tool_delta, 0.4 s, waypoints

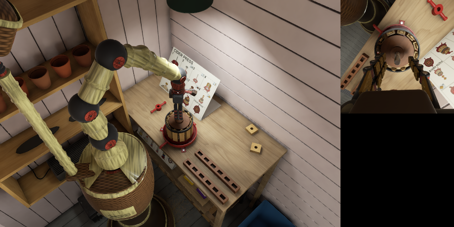R -11 1209 944, 0 100 0, 11 0 99, 61. Base. Camera 1442, -4 79 61, 100 5 0

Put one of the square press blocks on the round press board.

R481503454500500513513 B500500500
